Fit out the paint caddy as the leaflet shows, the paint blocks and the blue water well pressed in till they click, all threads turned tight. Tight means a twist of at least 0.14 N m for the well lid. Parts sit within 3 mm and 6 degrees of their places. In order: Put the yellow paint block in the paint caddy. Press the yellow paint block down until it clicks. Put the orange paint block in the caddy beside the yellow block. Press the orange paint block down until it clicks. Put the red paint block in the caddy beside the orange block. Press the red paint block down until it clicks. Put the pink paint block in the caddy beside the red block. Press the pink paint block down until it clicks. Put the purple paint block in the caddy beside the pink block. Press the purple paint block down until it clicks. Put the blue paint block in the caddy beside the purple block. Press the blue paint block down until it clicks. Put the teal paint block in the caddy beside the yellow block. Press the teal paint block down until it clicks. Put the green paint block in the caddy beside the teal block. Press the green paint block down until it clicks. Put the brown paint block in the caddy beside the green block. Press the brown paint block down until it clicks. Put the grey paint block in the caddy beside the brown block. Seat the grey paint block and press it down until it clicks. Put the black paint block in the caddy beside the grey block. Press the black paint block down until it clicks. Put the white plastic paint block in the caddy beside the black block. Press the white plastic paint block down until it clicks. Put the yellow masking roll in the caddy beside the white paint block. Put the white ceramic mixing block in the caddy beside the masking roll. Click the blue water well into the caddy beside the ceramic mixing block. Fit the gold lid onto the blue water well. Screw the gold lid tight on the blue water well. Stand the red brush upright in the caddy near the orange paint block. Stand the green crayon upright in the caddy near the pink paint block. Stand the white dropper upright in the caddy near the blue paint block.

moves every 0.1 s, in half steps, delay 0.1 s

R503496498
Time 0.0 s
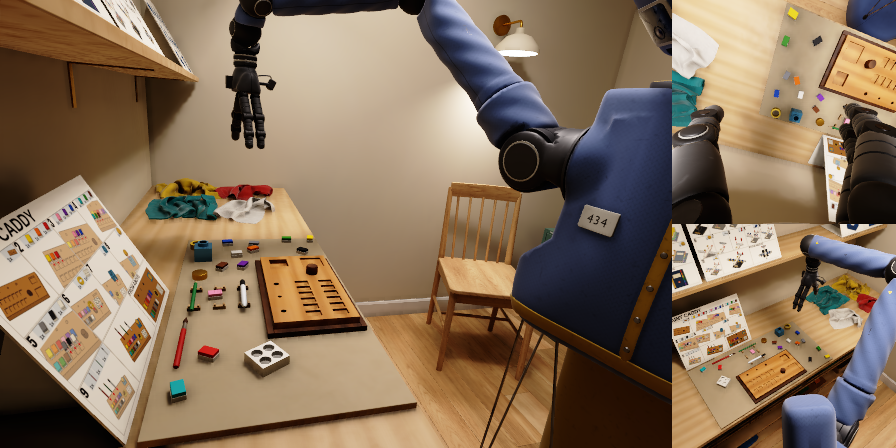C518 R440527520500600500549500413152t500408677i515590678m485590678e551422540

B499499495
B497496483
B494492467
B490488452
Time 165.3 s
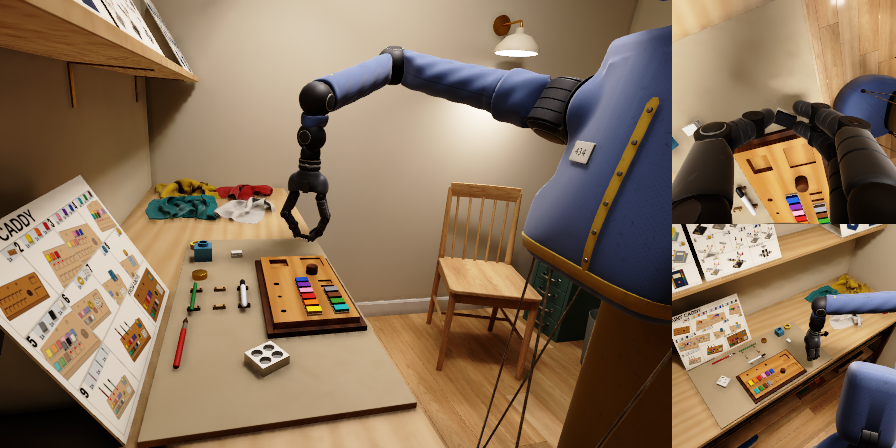C518 R486587508499600500600501493022t500477676i515520677m485524678e545464591

R536496379501460497500e437486428
R537498381503460496500e432482412
R537496381506460494500t500502500i500501500m500496499e426478392
R535496382509462492500e424480377
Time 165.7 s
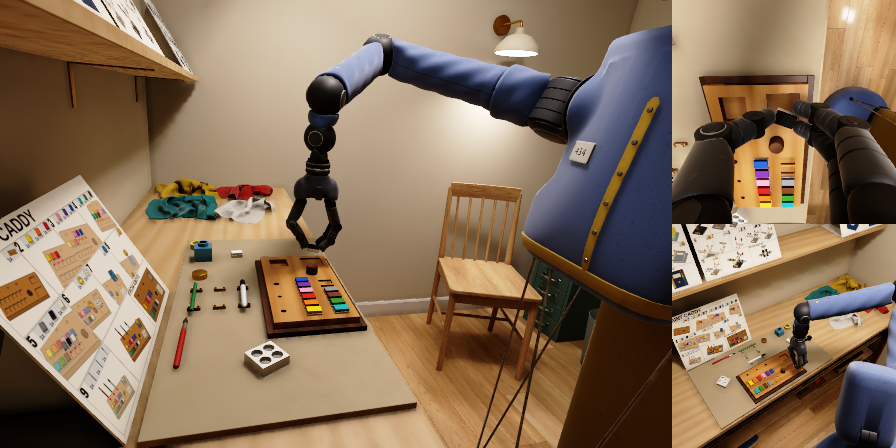C518 R494586483500600502597499523021t500478676i515519677m485524679e531459574

R535496382511462491500t500501500i500502500m500497499e427484369
R532506393511466491500e436490369
R528514406509470492500
R518520442507482496500
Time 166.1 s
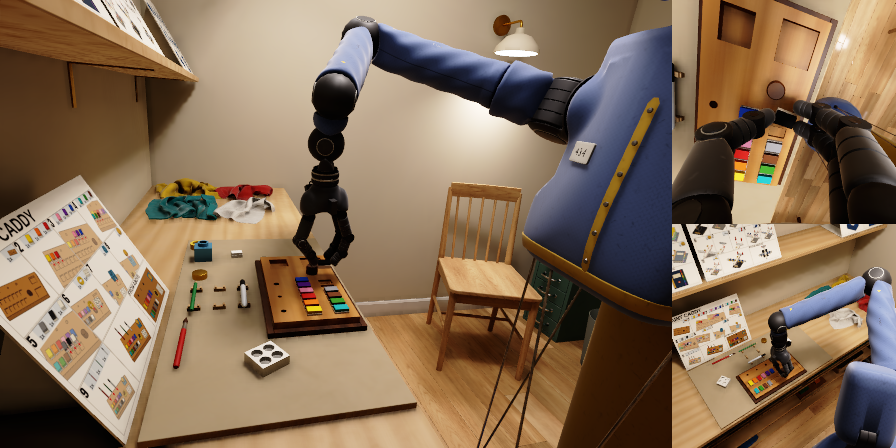C518 R501586459504599511587491548023t500477677i515521677m485524678e515454546

R510524474502492499500
R504518495
hold
R502496499500500500500
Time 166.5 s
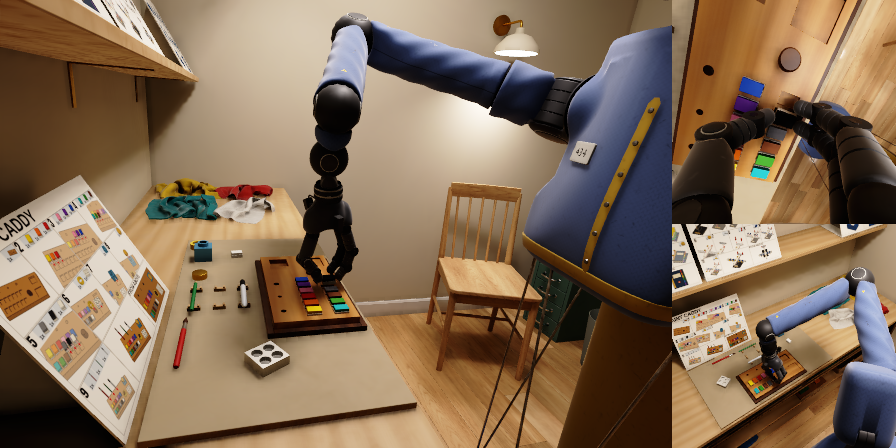C518 R503591452505599514583488555023t500477677i515521677m485524678e510456535

R503496496
hold
R503502496
R504504495500502500500
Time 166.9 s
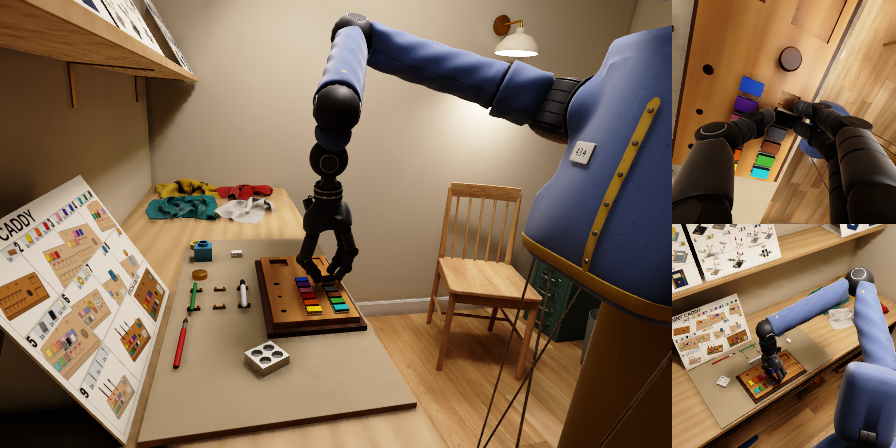C518 R503591452505599514583488555023t500477677i515521677m485524678e510456534

R503506494
R503506494
R501504493
hold
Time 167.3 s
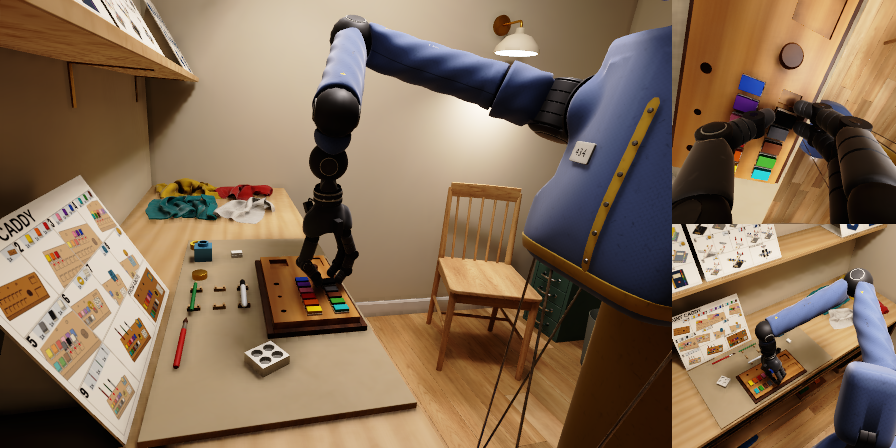C518 R503593451506599514583488554023t500477677i515521677m485524678e510458534

R500498496
R503498498m500498499
Rt500501500m500499500
R502498499t500499500i500501500m500501500
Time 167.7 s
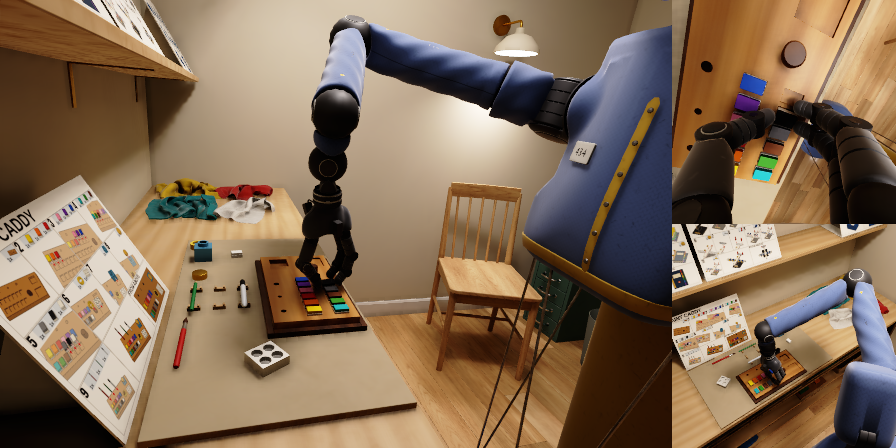C518 R503593450506599514583488554023t500477677i515521677m485524678e509458533

Rt500498500i500502500m500502500
Rt500496500i500504500m500503500
Ri500502500
Rt500497500m500501500
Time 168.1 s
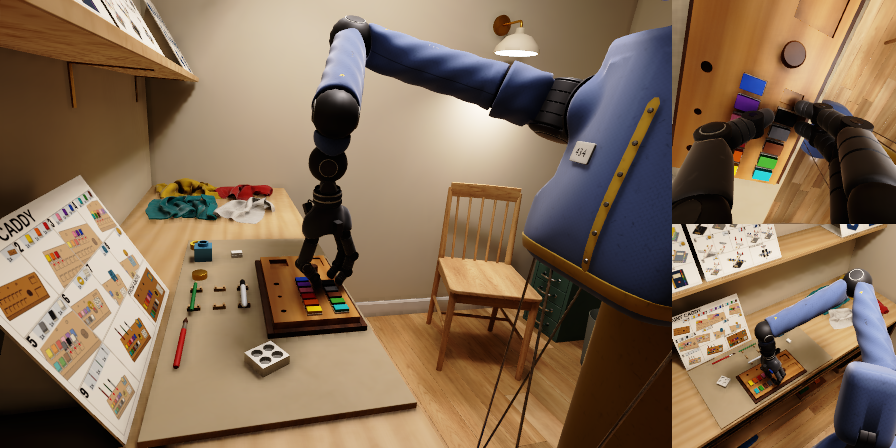C518 R503593450506599514583488554028t500475677i515524677m485526679e509458533

hold
Rt500498500
R503488498
R504478500t500497500i500501500m500501500
R515476506t500497500
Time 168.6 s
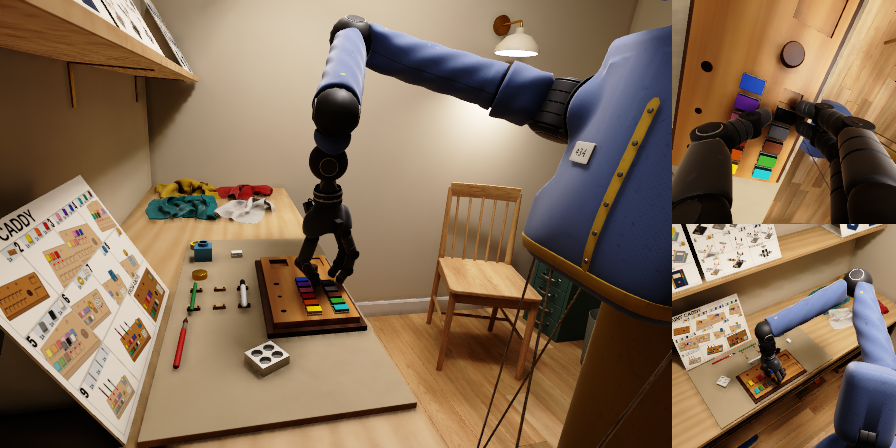C518 R503592450505599514583488554031t500472677i515524678m485527679e509458533

R526482510t500499500i500502500
R533490514m500500499
R531498515t500501500e506498515
R522508511
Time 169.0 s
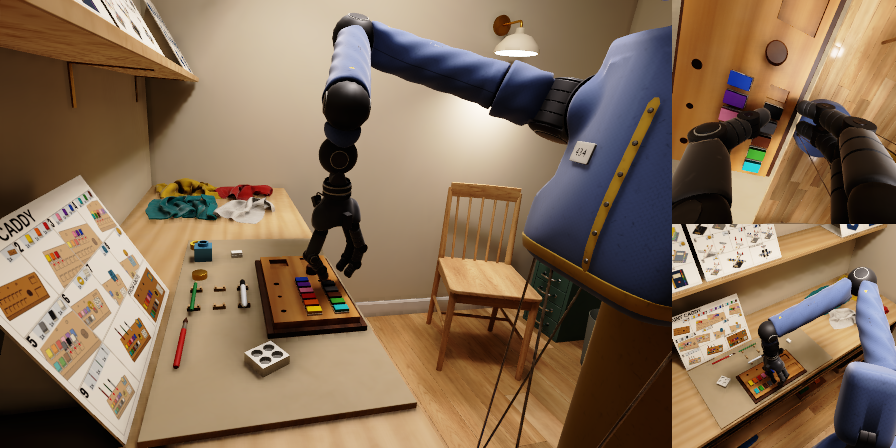C518 R509589453505599514583488554033t500471677i515526678m485527678e511455537

R510514501
R503518498
R503520498
R505520502
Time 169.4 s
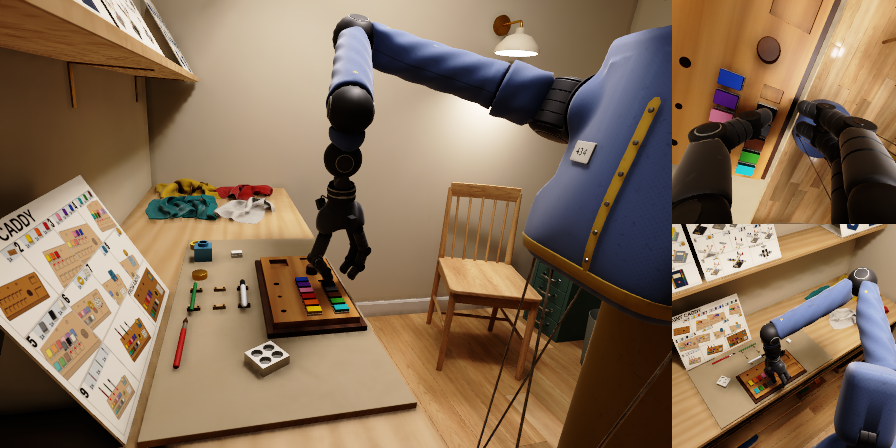C518 R509591453504599513583489554031t500474675i515526678m485527678e511457537

Rt500497502
hold
Rt500496503
hold
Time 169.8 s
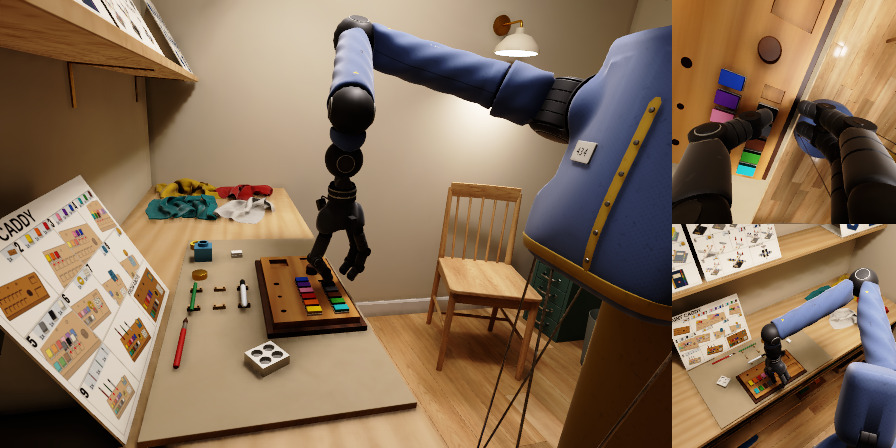C518 R509591453503599512583490554030t500474675i515526678m485527678e511457538

R507504501t500495503
R505490502t500494503
R504480500t500495503
R498470501t500492502i500504501m500503501
R476472518500498500500t500496499i500506500m500505500
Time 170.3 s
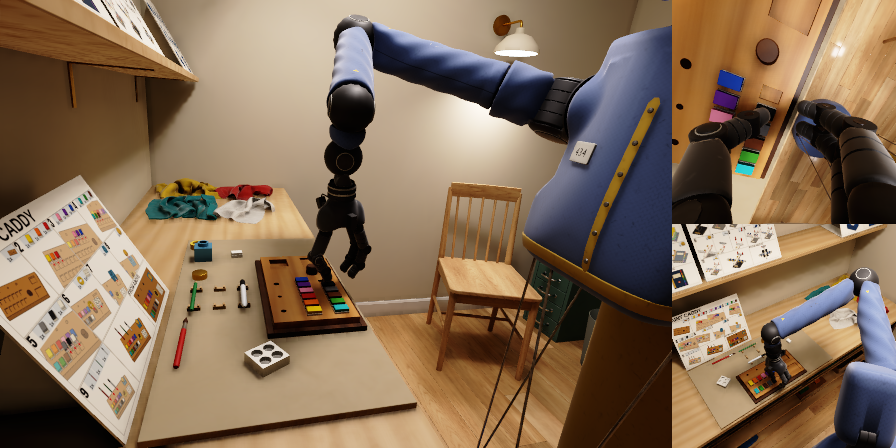C518 R510590454505599513583489554035t500469678i515526678m485527678e512456538

R444482538495498503500t500499498i500505500m500504500e524494555
R419490557490498503500e533502575
R407494563489496504500e535510579
R402498566489494504500e533518575
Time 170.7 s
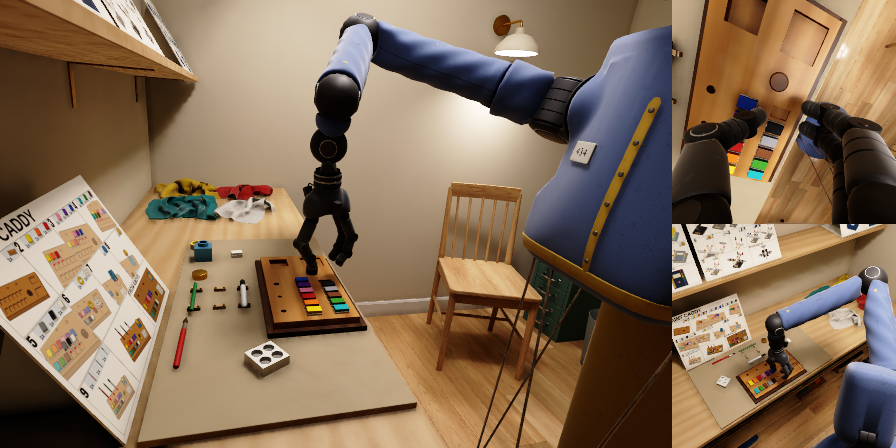C518 R496586463504600509582492556043t500466677i515532678m485532678e518454552

R401498565490494506500e532518569
R403496564490496506500e528516553
R403496564493496504500
R401496565497496504500
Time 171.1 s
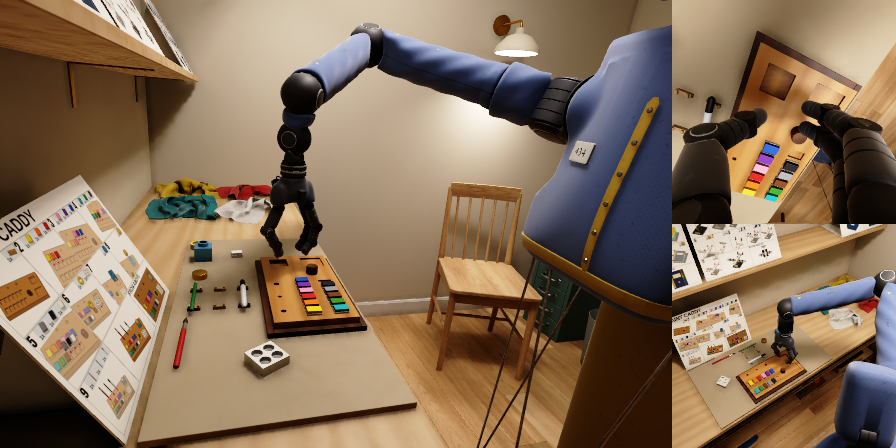C518 R475586477501600501580498560043t500466677i515532678m485532678e524457563

R401498565499494503500
R403498564499494503500
R403498564e491504489
R412504556502496503500e487504480
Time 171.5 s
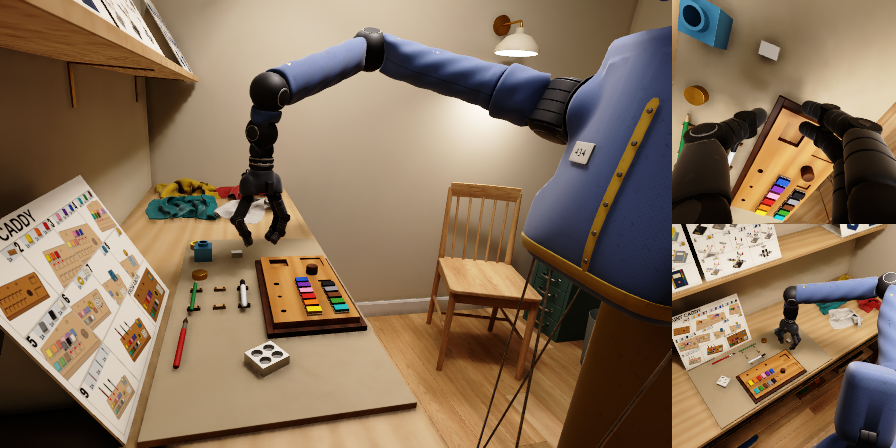C518 R456586489501600499578500563043t500466677i515532678m485532678e524459564

R425510546502496503500
R454522528
R483524510
R500516500
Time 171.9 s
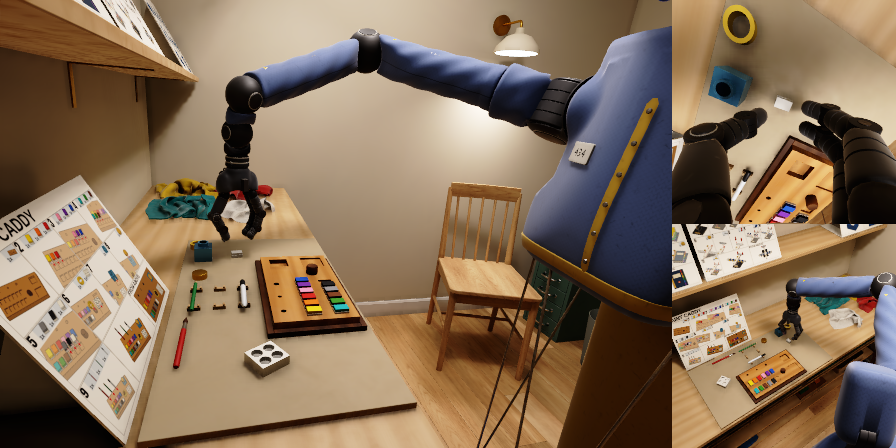C518 R440589500501600500577500564043t500466677i515532678m485532678e521460560

R503504498
hold
hold
R501504497
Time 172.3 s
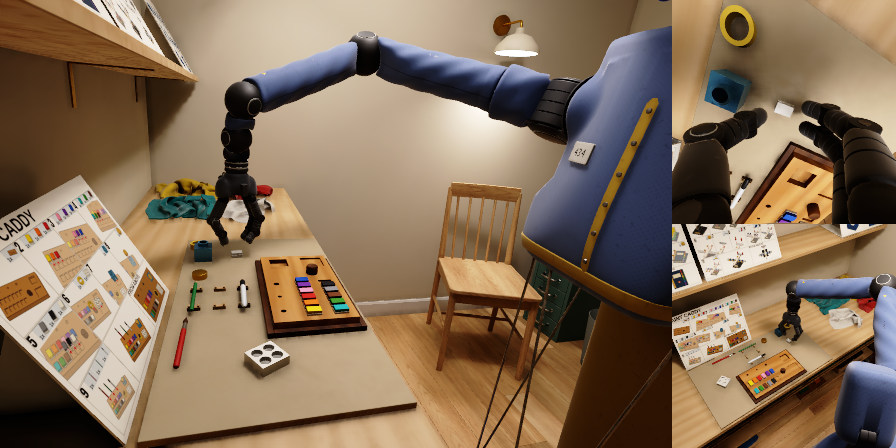C518 R440591500500600500577500564043t500466677i515532678m485532678e521462560

R499514498e495528503
R500526500e491548505
R500532500500502500500e489548501
R502530499
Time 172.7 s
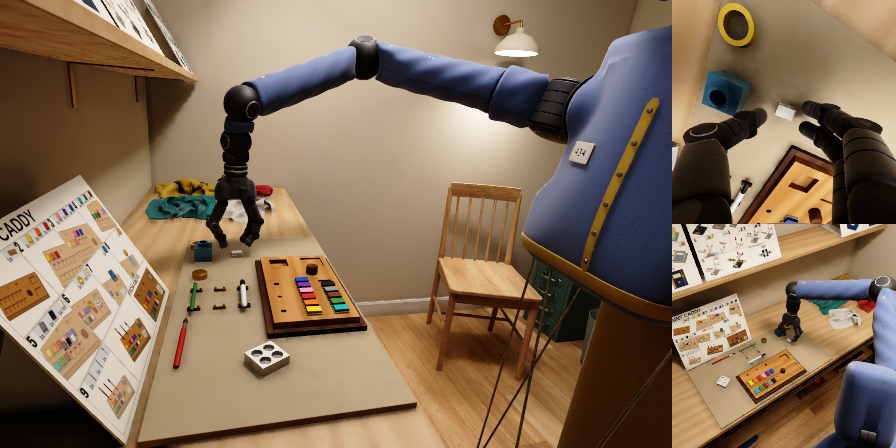C518 R439595500500600500577500564043t500466677i515532678m485532678e520466561

R501518497
R503508496
hold
hold
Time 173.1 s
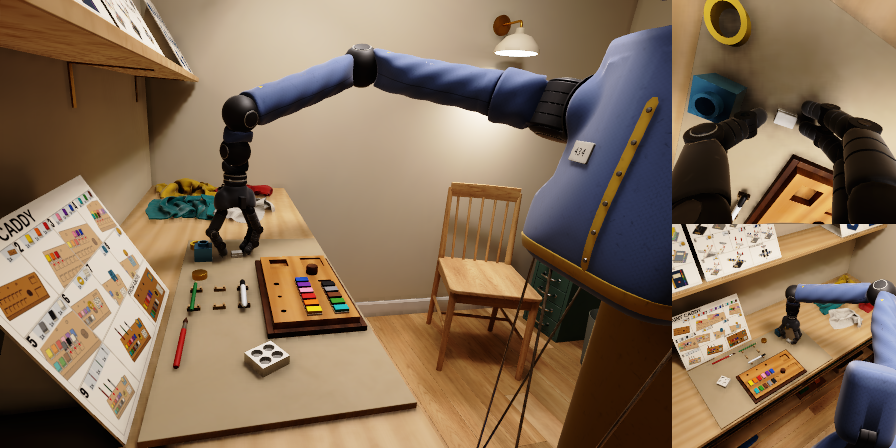C518 R439600500500600500577500564043t500466677i515532678m485532678e519470561

Rt500504500i500496500m500496500
R502496499t500507500i500494500m500494500
Rt500503499i500498500m500498500
Rt500503500i500498500m500498500
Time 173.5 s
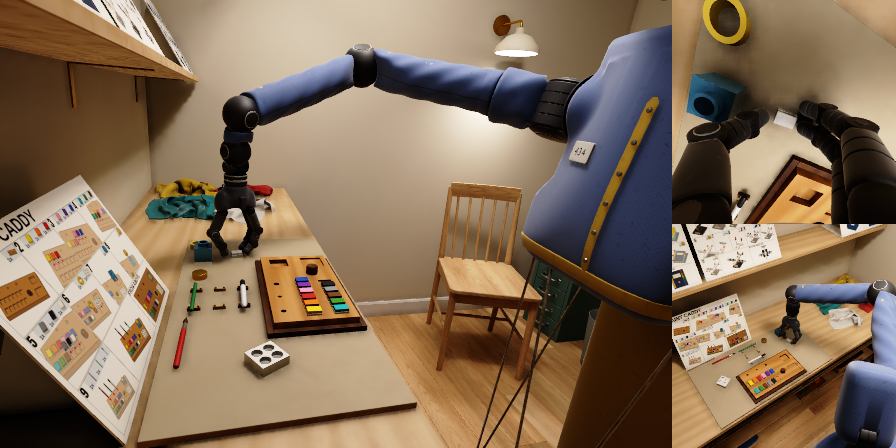C518 R439600500500600500577500564034t500471676i515528678m485528678e519470561

Rt500505500i500496500m500495500
Rt500504500m500495500
Rt500504500i500496500m500495500
Rt500501500i500499500m500499500
Rt500504499i500498499m500497499
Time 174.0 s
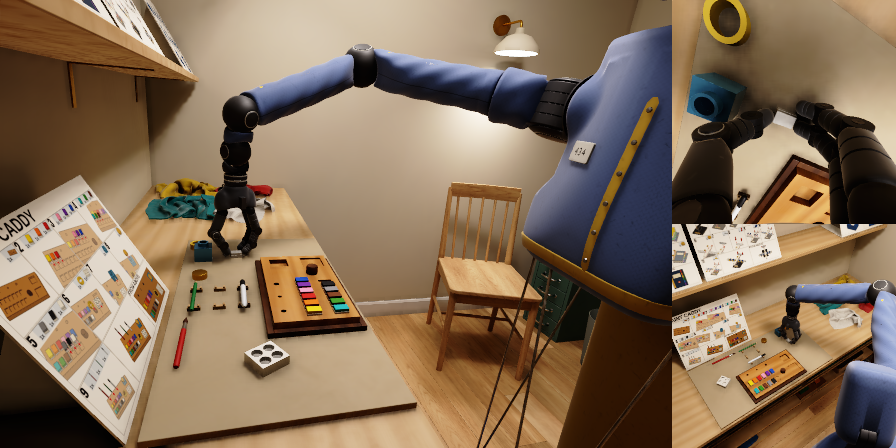C518 R439600500500600500577500564026t500475676i515524678m485524678e519470561

Rt500507498i500496499m500495499
Ri500496499m500495498
R502498499t500507498i500496499m500493498
hold
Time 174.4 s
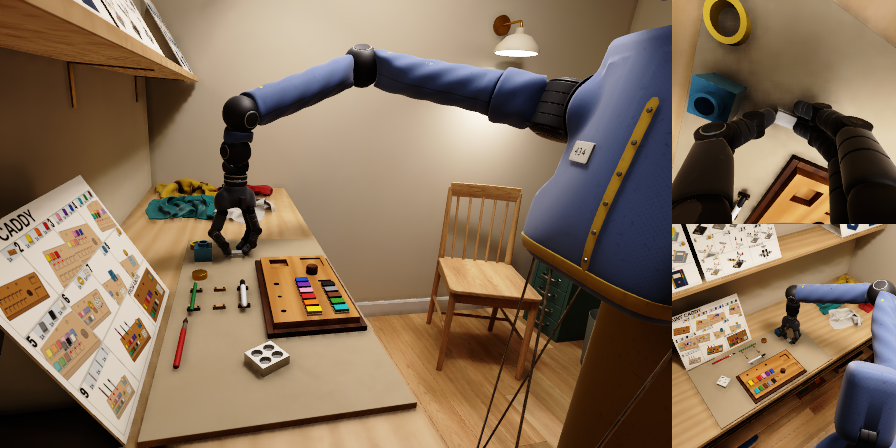C518 R439600500500600500577500564022t500478676i515521677m485524678e519470561

R503498498
hold
Rt500505498
R502498499
R502496499t500504499
R502486499
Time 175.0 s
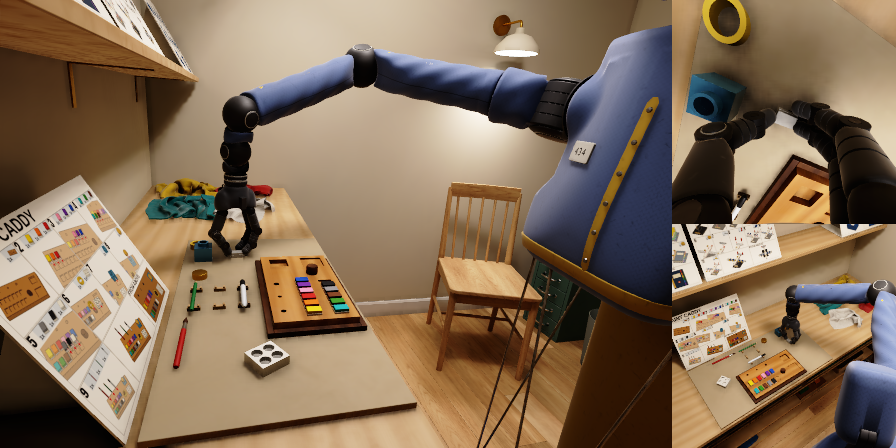C518 R439600500500600500577500564020t500478676i515519676m485524678e519470561

R503470498
R513444490
R528428480
R556436462500502500500i500501501m500494499
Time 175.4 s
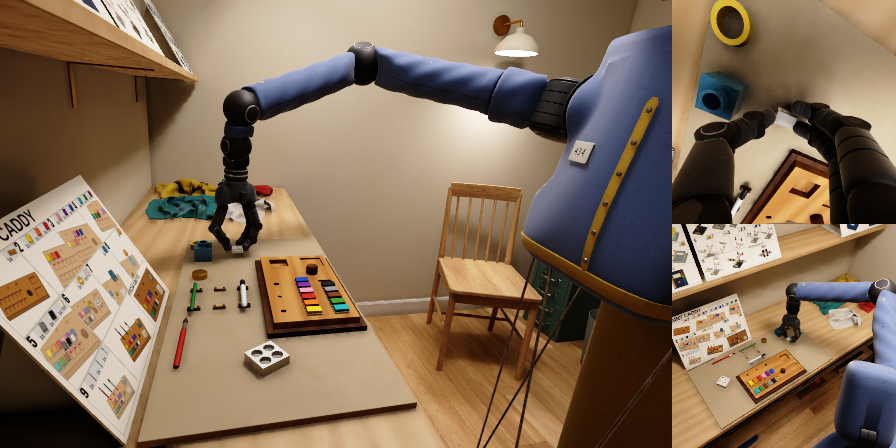C518 R440595500499600500577500563021t500478676i515519676m485524678e521467562

R583462444502504499500t500504499e513478511
R596482435502504499500e507486505
R597494432501504497500t500503499m500495498
R599498431501504497500t500502499i500501500
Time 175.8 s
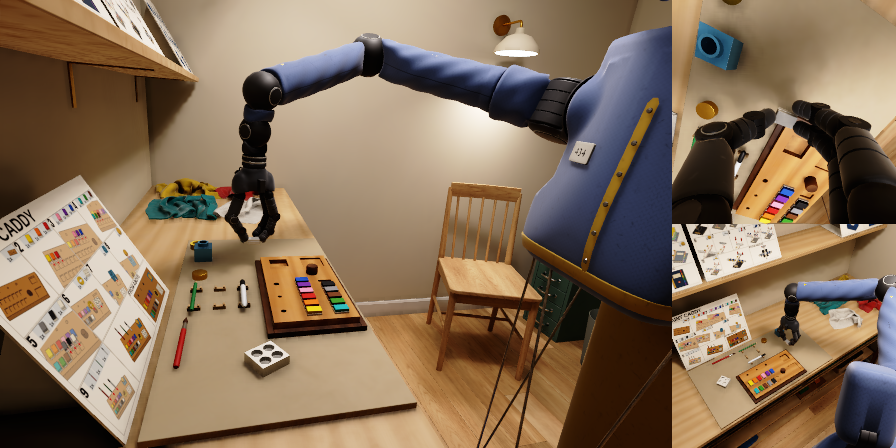C518 R455585490499600501579501562021t500478676i515520677m485524679e524462565

R599500431503504496500m500496499
R599498431507504496500t500502499i500502500m500497499e481496470
R601498430510502494500t500503499i500501500m500496499e473488451
R600498428510502494500t500504499i500499500m500494499e471462427
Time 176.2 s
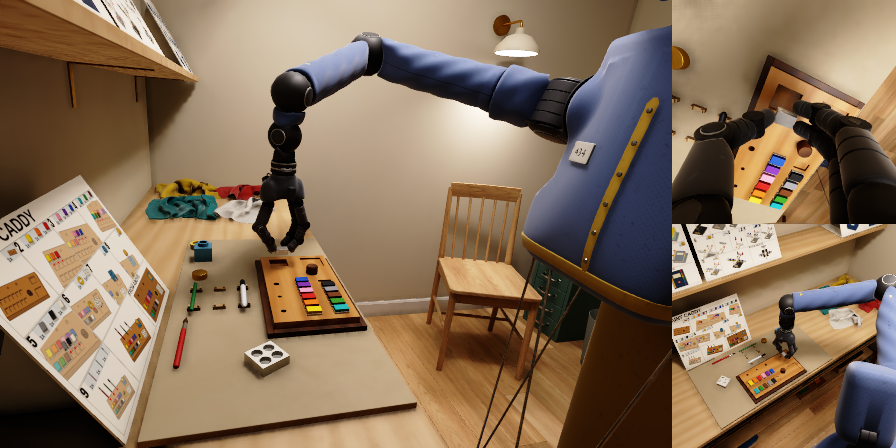C518 R475586475500600503580498559022t500477676i515521677m485524678e522461562

R598500429512502493500t500505498i500498499m500493498e468456415
R587506438513502495500e467476420
R571516451509502495500t500505499e471502436
R543524471504500495500i500499500
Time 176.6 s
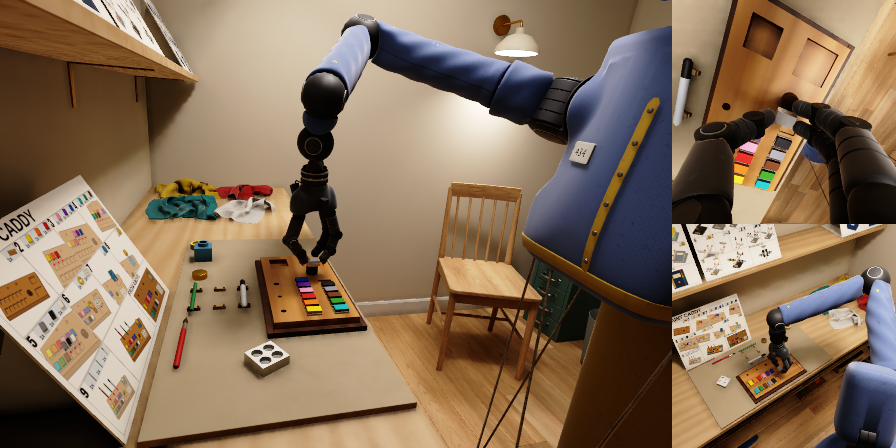C518 R495586462502599512581491558021t500478676i515520677m485523678e516453546

R518524488
R504514495
R503504498t500503499i500501501m500495499
Rt500502499i500502501m500496499
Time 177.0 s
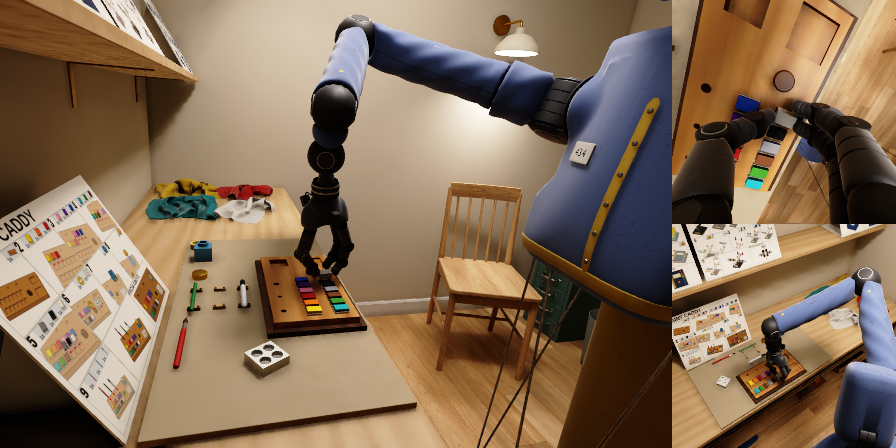C518 R501591458504599514581488557021t500478677i515519677m485523678e513456540

hold
Rt500501500i500502501m500497499
R503502496t500501500
R503504494
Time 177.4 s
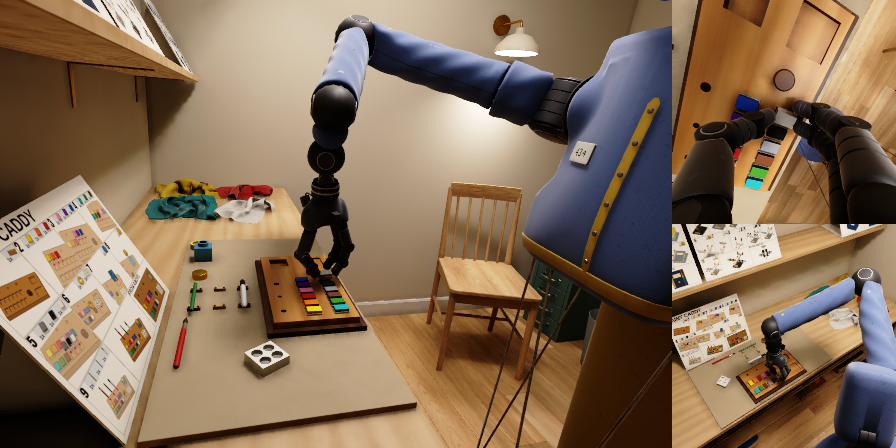C518 R501591458505599514581488557022t500477677i515521678m485524679e513456541

R503506494i500501500
R503506494m500498499
R502504495i500501500
R499500494t500501500
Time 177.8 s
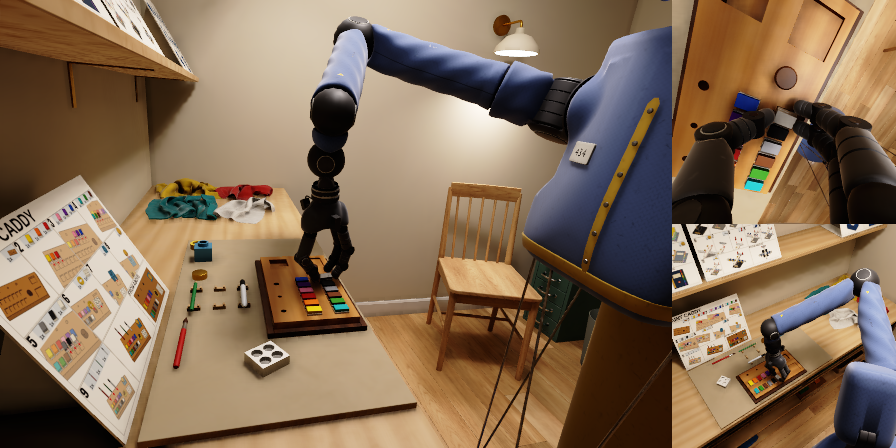C518 R501593457505599514581488557023t500477677i515522678m485524678e512457539

Rm500497499
hold
R502498499m500499500
Rt500499500i500501500m500501500
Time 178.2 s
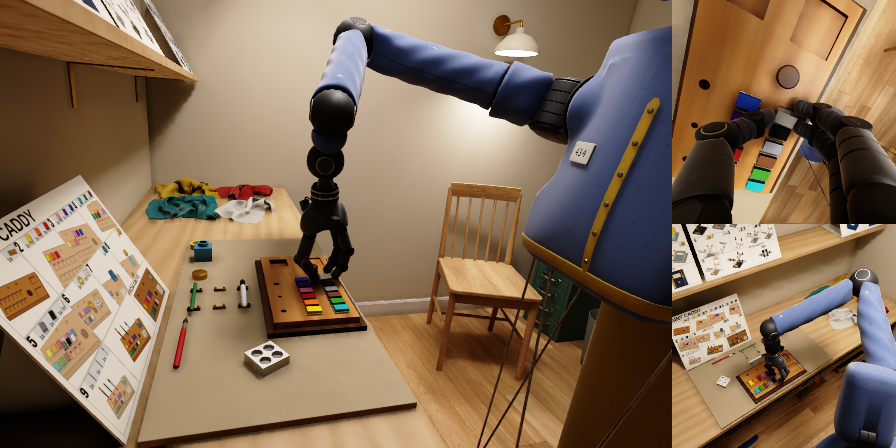C518 R501593457505599514581488557024t500477677i515522678m485524678e512458539

Rt500497500i500502500m500502500
Rt500496500i500504500m500503500
Ri500503500
Rt500497500
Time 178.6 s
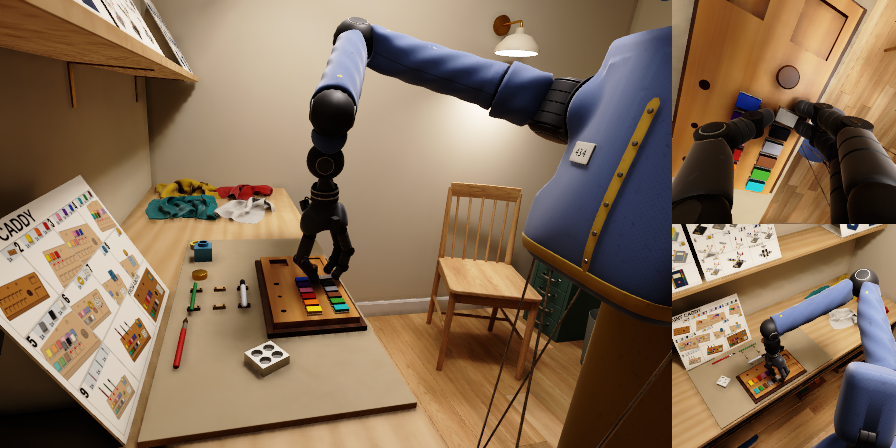C518 R501593457505599514581488557028t500475677i515524678m485526678e512458539

Rm500499500
R503496498t500497500
R503486498
R504478500t500496501i500501500m500501500
R516476507m500501500
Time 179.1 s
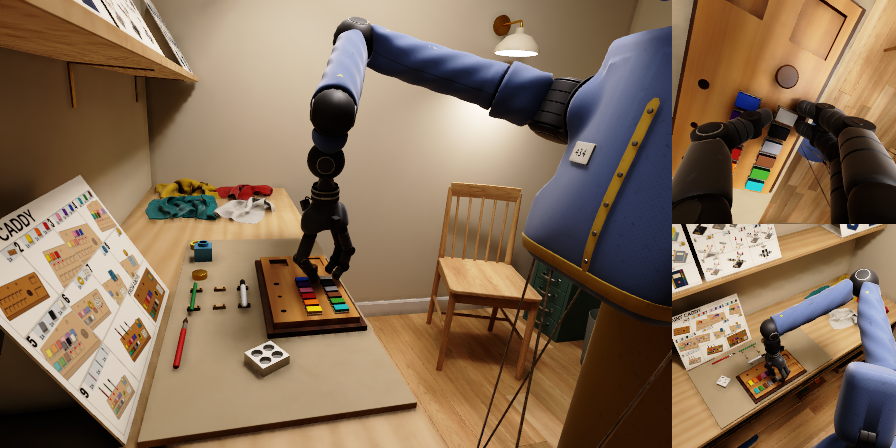C518 R501592457505599514581488557031t500472677i515526678m485526678e512456540

R528482514t500499500
R535492517502500499500
R532500516t500501500
R521510509t500501500
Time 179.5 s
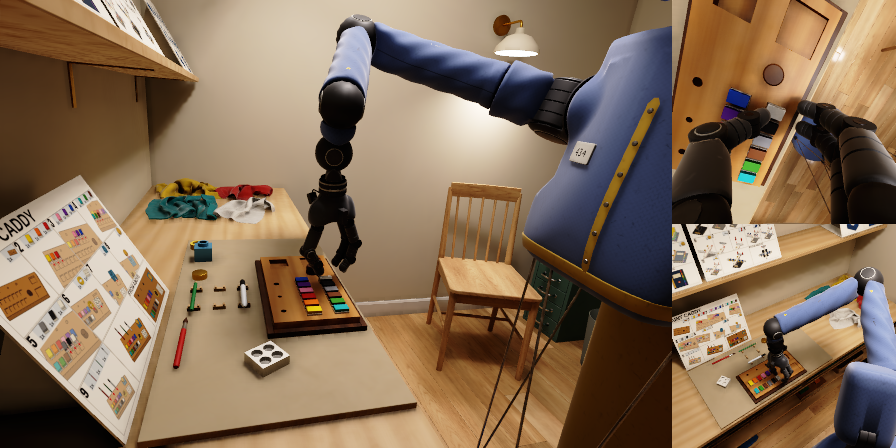C518 R506589459504599514581488557034t500471677i515527678m485527678e514455543

R508516502
R503518498e495514498
R503520501e494514494
R505520502e494514494
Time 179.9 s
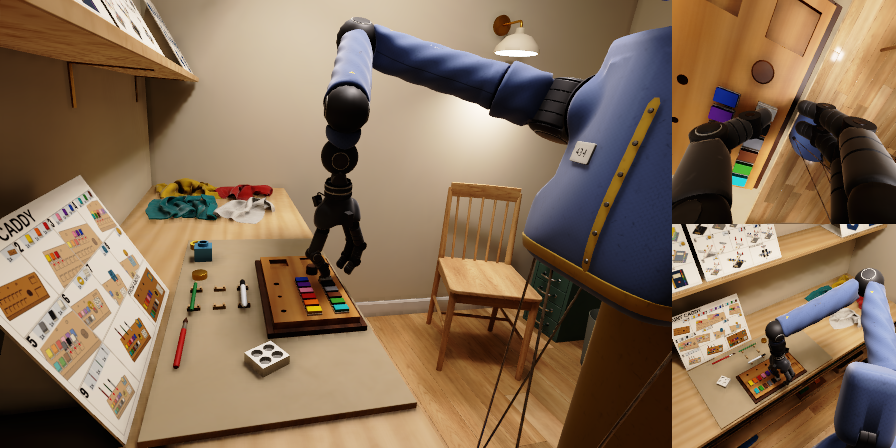C518 R508591460504599514581489557032t500473676i515527678m485527678e514457544

R506518503t500497502
hold
Rt500496502
R506514503t500495503
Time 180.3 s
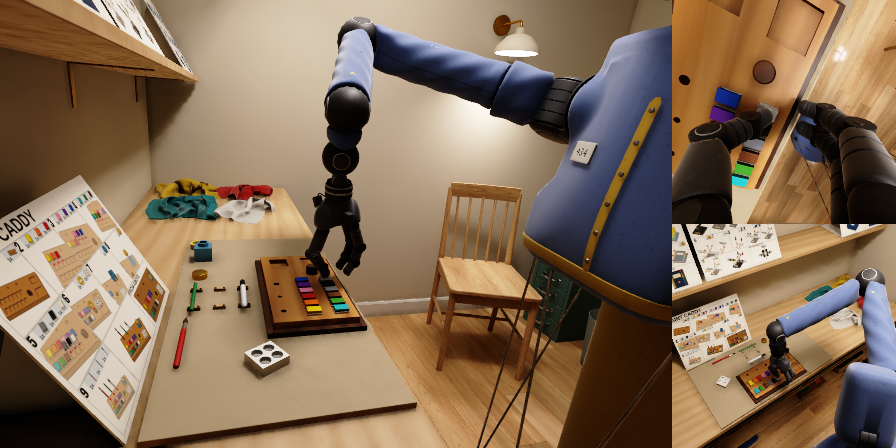C518 R507591460503599513581490557030t500474675i515527678m485527678e514456544

R506504503
R506490503t500495503
R504478503t500495502
R495470503502502499500t500494501i500504500m500503500
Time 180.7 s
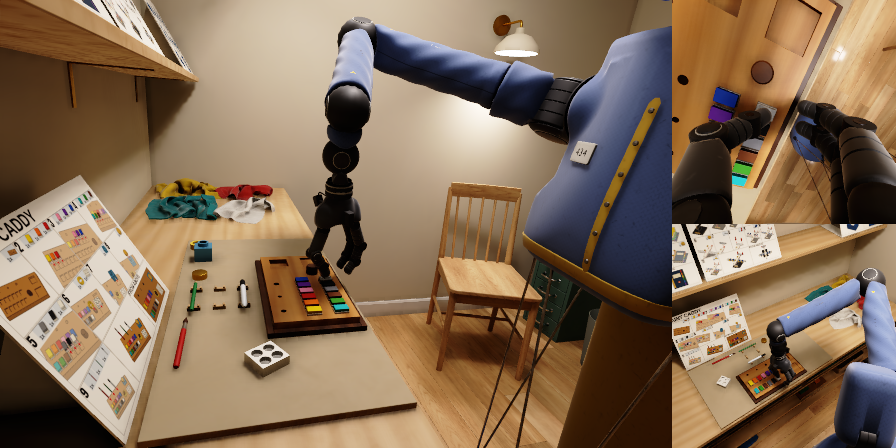C518 R508590461504599513581489557035t500470678i515527678m485527678e515455545

R468474513498504501500t500491499i500510500m500510500
R437484531497508502500t500493499e519498542
R413492544495510503500t500497499e521504546
R400496551493510504500e522512552
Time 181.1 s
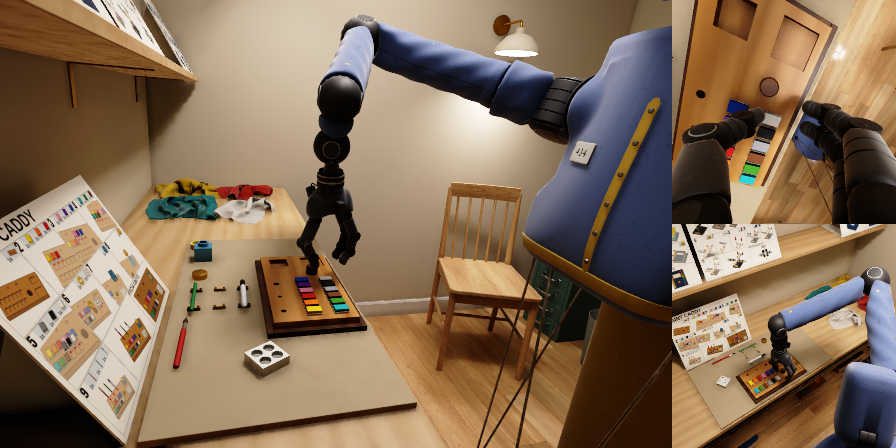C518 R498586465504599511583490554051t500461677i515535678m485536678e518454552

R396498551491510505500e520518548
R394498552491512505500e518516540
R395496554492512507500
R394496552492510507500
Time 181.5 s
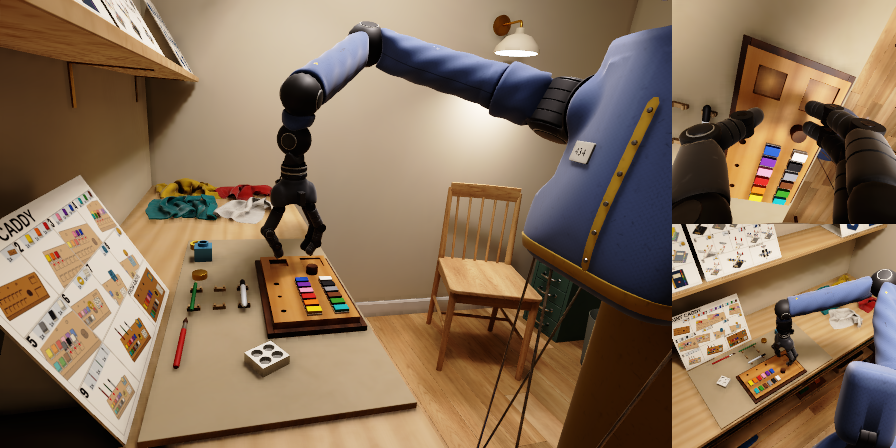C518 R479586475503600506587494549053t500462677i515537678m485537678e521456558

R394496552492510507500
R394498552496512505500e497516504
R394496552497512504500e488512486
R394496548499510503500e481512474
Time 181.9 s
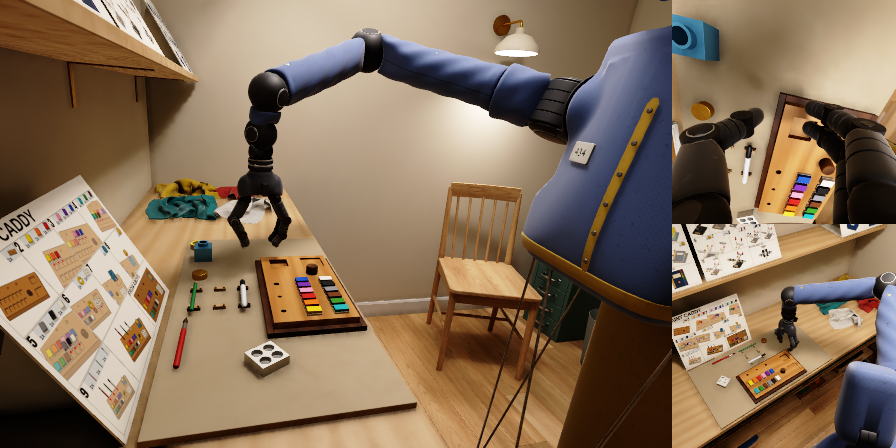C518 R456586487501600500591499541053t500462677i515537678m485537678e522459562

R395496550502510503500
R396498551502510503500
R393496551502512503500
R398498548500512504500
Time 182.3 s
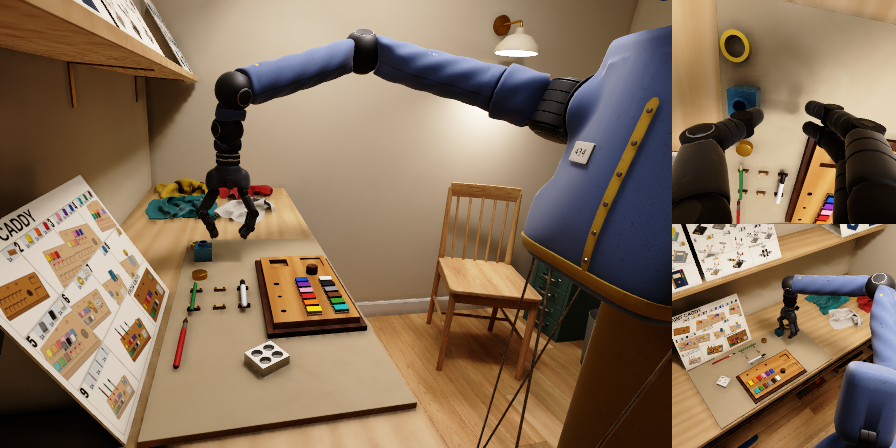C518 R433586498501600500594499534053t500462677i515537678m485537678e518462555

R407506543499510507500
R425514538500508509500
R455522523
R482522505503502501500
